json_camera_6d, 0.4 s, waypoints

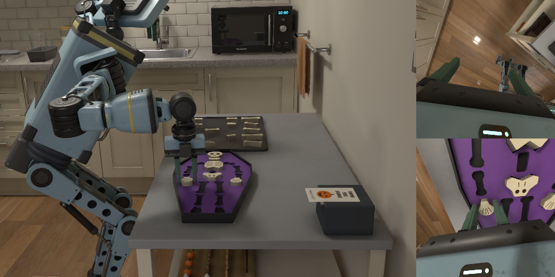R -60 111 1343, 4 95 32, 100 -6 6, 33. L -269 -487 2272, 3 95 31, 32 29 -90, 110. Base. Camera 555, -3 -95 -31
{"right": {"position": [-0.060, 0.111, 1.343], "rotation": [-0.077, -0.314, 0.946, 0.996, -0.061, 0.061], "gripper": 0.033}, "left": {"position": [-0.269, -0.487, 2.272], "rotation": [0.948, -0.127, 0.291, 0.316, 0.285, -0.905], "gripper": 0.110}, "base": [0.000, 0.000, 0.000]}

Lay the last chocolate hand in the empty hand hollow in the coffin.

{"right": {"position": [-0.060, 0.114, 1.344], "rotation": [-0.076, -0.314, 0.947, 0.997, -0.054, 0.062], "gripper": 0.029}, "left": {"position": [-0.269, -0.487, 2.272], "rotation": [0.948, -0.127, 0.291, 0.316, 0.285, -0.905], "gripper": 0.110}, "base": [0.000, 0.000, 0.000]}
